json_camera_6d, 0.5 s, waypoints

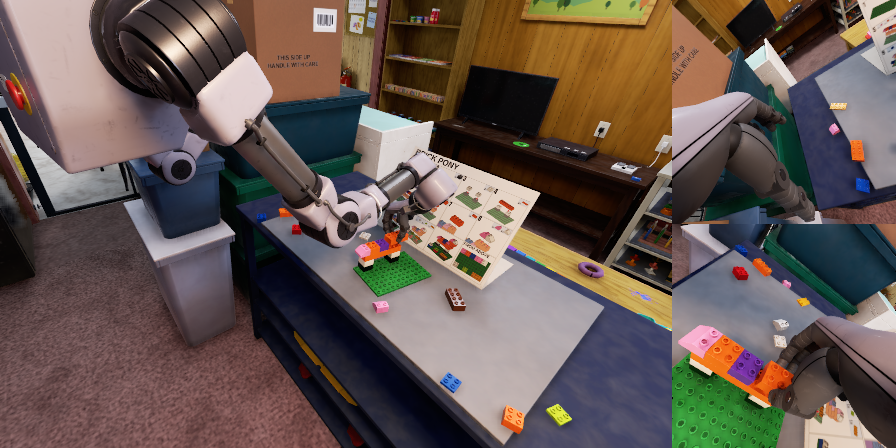R 170 32 963, -5 85 53, -48 -49 73, 25, tips 14 26 124, 22 66 125, 5 66 125, -12 43 56, -28 40 50. L -275 -331 1036, -5 84 53, -65 38 -66, 96, tips 15 12 123, 26 -105 124, 5 -106 125, -16 -106 122, -40 -102 103. Base. Camera 642, 5 -84 -53
{"right": {"position": [0.170, 0.032, 0.963], "rotation": [-0.873, 0.220, -0.435, -0.485, -0.486, 0.727], "gripper": 0.025, "thumb": [0.014, 0.026, 0.124], "index": [0.022, 0.066, 0.125], "middle": [0.005, 0.066, 0.125], "ring": [-0.012, 0.043, 0.056], "little": [-0.028, 0.040, 0.050]}, "left": {"position": [-0.275, -0.331, 1.036], "rotation": [0.761, 0.382, -0.525, -0.647, 0.378, -0.662], "gripper": 0.096, "thumb": [0.015, 0.012, 0.123], "index": [0.026, -0.105, 0.124], "middle": [0.005, -0.106, 0.125], "ring": [-0.016, -0.106, 0.122], "little": [-0.040, -0.102, 0.103]}, "base": [0.000, 0.000, 0.000]}

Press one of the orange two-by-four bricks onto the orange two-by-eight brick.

{"right": {"position": [0.166, 0.040, 0.965], "rotation": [-0.872, 0.203, -0.446, -0.485, -0.486, 0.727], "gripper": 0.011, "thumb": [0.019, 0.060, 0.110], "index": [0.020, 0.047, 0.119], "middle": [0.005, 0.049, 0.118], "ring": [-0.012, 0.043, 0.056], "little": [-0.027, 0.039, 0.051]}, "left": {"position": [-0.275, -0.331, 1.036], "rotation": [0.761, 0.382, -0.525, -0.647, 0.379, -0.662], "gripper": 0.096, "thumb": [0.015, 0.012, 0.123], "index": [0.026, -0.105, 0.124], "middle": [0.005, -0.106, 0.125], "ring": [-0.016, -0.106, 0.122], "little": [-0.040, -0.102, 0.103]}, "base": [0.000, 0.000, 0.000]}
